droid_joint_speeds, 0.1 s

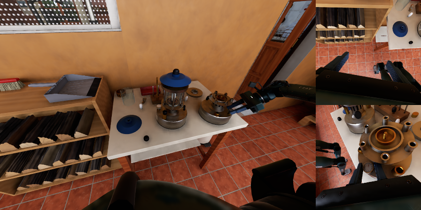R joints 112 76 -141 59 -21 77 -109, 438 -516 94, 25 67 -70, 94 -34 0, 32. L joints 137 99 -97 130 -77 101 19, 320 379 291, 41 -11 -91, -26 -97 0, 110. Torso joints 353. Base. Camera 112 -20 491, 75 -18 -64, -23 -97 0

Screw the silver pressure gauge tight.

[0.02, 0.01, 0.00, 0.02, -0.02, 0.00, 0.01, 0.84, 0.00, 0.01, 0.01, 0.00, 0.00, 0.01, 0.00, 0.00, 0.000, 0.000, 0.000, 0.00]
